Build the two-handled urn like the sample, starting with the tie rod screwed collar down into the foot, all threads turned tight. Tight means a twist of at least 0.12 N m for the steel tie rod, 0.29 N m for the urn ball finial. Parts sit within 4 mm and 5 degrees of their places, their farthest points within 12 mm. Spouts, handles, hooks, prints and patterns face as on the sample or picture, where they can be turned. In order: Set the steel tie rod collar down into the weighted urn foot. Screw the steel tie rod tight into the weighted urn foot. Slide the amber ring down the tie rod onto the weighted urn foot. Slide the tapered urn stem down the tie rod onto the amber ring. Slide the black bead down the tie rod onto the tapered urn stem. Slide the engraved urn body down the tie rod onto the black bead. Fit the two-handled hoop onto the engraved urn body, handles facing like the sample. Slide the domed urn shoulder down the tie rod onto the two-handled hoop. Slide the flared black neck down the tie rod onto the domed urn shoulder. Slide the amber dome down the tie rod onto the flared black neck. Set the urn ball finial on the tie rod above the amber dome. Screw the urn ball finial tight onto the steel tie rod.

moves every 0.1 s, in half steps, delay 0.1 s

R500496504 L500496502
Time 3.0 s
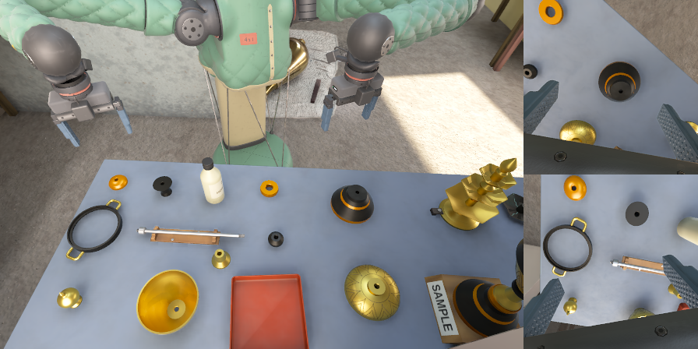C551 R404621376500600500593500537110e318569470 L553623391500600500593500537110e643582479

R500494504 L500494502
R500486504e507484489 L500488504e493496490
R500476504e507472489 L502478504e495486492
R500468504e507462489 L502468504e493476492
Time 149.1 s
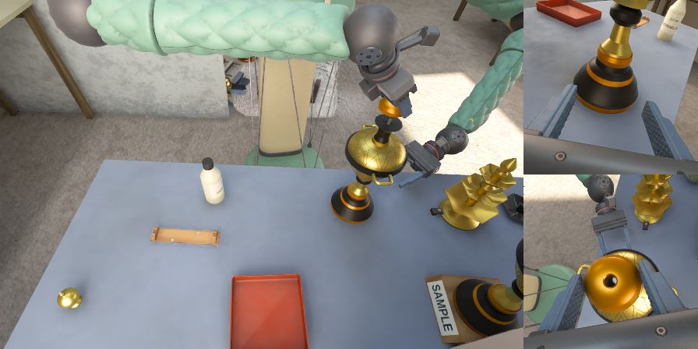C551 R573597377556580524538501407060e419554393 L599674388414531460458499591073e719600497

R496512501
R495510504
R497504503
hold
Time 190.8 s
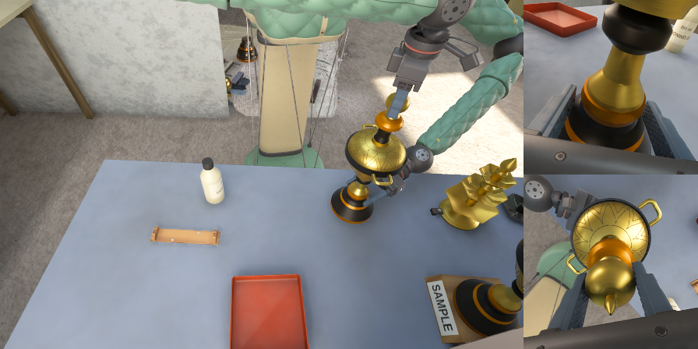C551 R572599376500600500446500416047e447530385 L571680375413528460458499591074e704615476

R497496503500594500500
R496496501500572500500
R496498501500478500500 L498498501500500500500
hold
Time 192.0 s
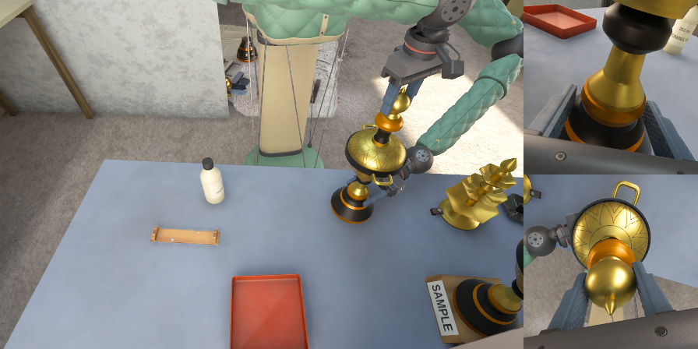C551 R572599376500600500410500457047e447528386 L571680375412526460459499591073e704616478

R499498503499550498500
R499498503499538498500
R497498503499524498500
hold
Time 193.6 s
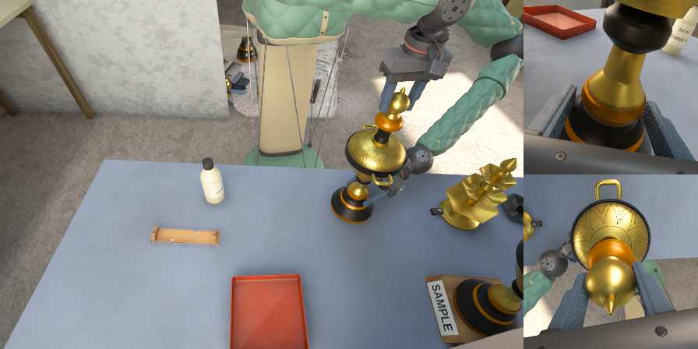C551 R572599376500600499401500488047e447526386 L571680375412526461459499591073e704617478

hold
hold
R497490505 L499496504
R497470503 L516494511
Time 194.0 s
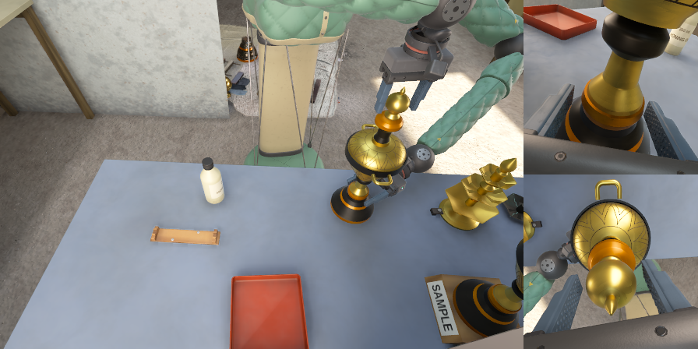C551 R572599376500600499401500489067e447525386 L571678375412528461459499591078e705615477

R496446501 L538492519
R497422503 L561490530
R497412505 L573486537
R499422503 L576484538
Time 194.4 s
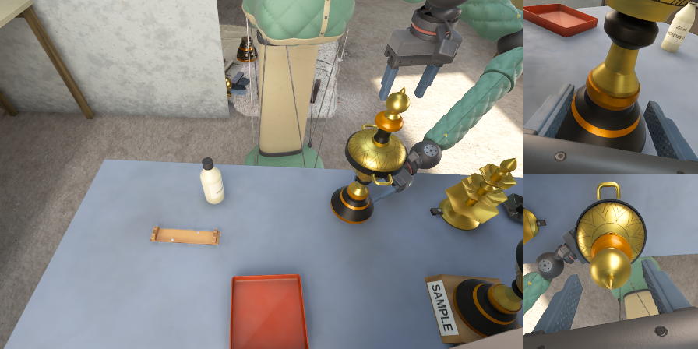C551 R572589376500600499401500489067e447520388 L579677379412528461459499591078e709612483

R496446501 L570486534e527474544
R496472501 L553490527
R496490499 L535492516
L518496509
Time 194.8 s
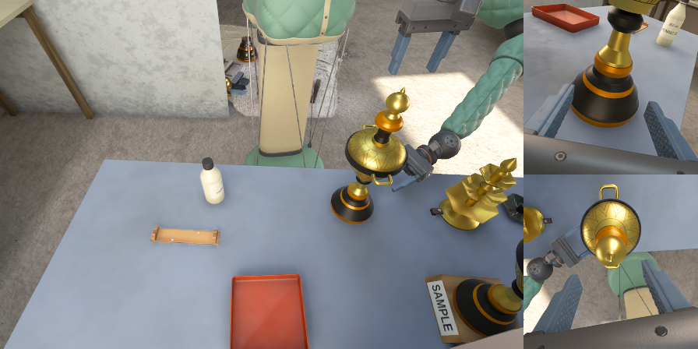C551 R572576376500600499401500489067e446515389 L594675386412528460459499591078e716605495

hold
hold
hold
hold
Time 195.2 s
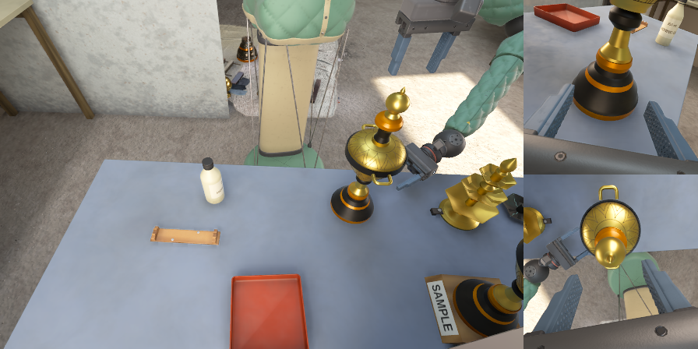C551 R572577376500600499401500489067e446515389 L597674387412528461459499591078e717604497

hold
hold
hold
hold
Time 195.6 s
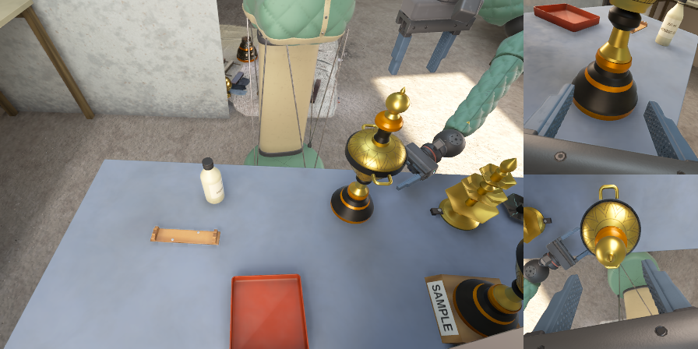C551 R572576376500600499401500489067e446515389 L597674387412528461459499591078e717604497

hold
hold
hold
hold
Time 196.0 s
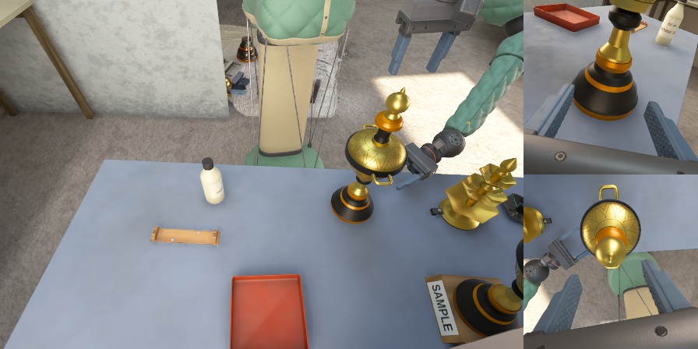C551 R572577376500600499401500489067e446515389 L597674387412528461459499591078e717604497

hold
hold
hold
hold
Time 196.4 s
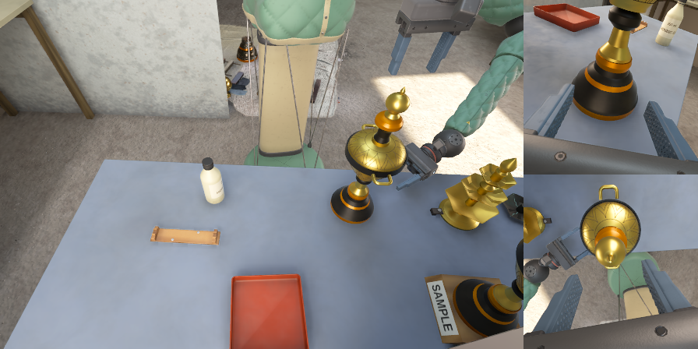C551 R572577376500600499401500489067e446515389 L597674387412528461459499591078e717604497

done
